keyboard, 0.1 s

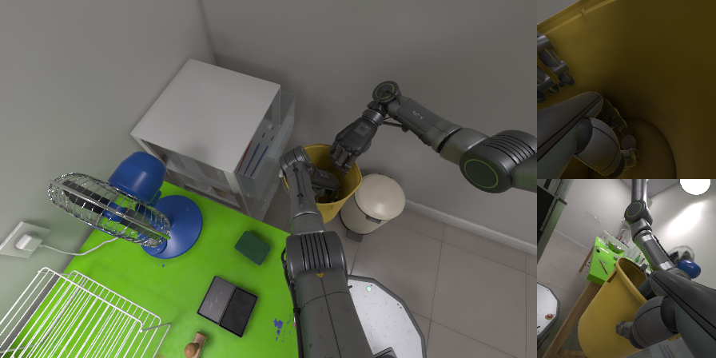R 219 721 368, -26 90 -34, -63 -43 -65, 0, tips 19 45 148, 27 65 149, 5 59 146, -14 58 145, -32 62 130. L 161 840 290, -3 95 -32, -95 -13 -29, 11, tips 18 -36 147, 19 -76 148, 8 -54 75, -12 -50 67, -26 -50 61. Camera 1542, -4 91 42, 100 4 0

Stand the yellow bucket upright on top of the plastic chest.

L> a7 r11 s2 k1 q2 x11
